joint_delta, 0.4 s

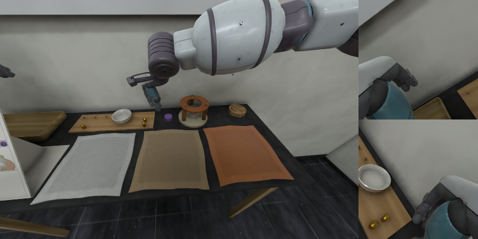R joints 147 30 -106 115 68 -62 65, 710 60 106, 5 -7 -100, 89 46 1, 26, tips 21 35 153, 30 81 155, 6 82 154. L joints 79 68 0 106 71 -101 15, 659 557 259, 0 0 -100, -100 0 0, 119, tips 21 13 152, 30 -130 154, 6 -130 154. Torso joints 280. Base. Head -5 42. Camera 261 -7 415, 74 -6 -67, -9 -100 0

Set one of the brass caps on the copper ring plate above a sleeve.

R483487500474533586343501t500500500i500500500m500500500 L503500499499501499500500 T499
